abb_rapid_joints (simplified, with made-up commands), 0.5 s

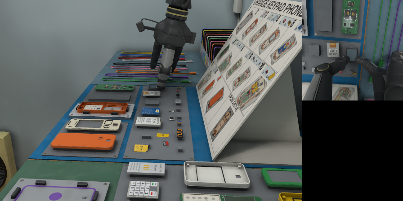R joints 7 67 25 69 -25 61 -71, 834 94 31, -20 -1 -98, -4 100 0, 15, tips 0 -20 176, 30 116 164, 0 18 178, -30 116 164. Torso joints 574. Camera 866 -776 293, -7 93 -35, 100 7 0
MoveAbsJ [6.8,67.3,25.0,68.6,-25.4,61.2,-71.0], v10, fine, tool0;
g_MoveTo 14.6;
Set_thumb [0.0,-20.4,176.0];
Set_index [30.3,116.2,164.2];
Set_middle [0.0,17.6,177.9];
Set_ring [-30.3,116.2,164.2];
Set_torso [573.5];

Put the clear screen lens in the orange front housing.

MoveAbsJ [10.0,62.1,24.7,76.8,-26.0,56.1,-70.9], v100, fine, tool0;
g_MoveTo 11.1;
Set_thumb [0.0,-19.0,175.0];
Set_index [30.3,121.2,159.8];
Set_middle [0.0,15.0,178.0];
Set_ring [-30.3,121.2,159.8];
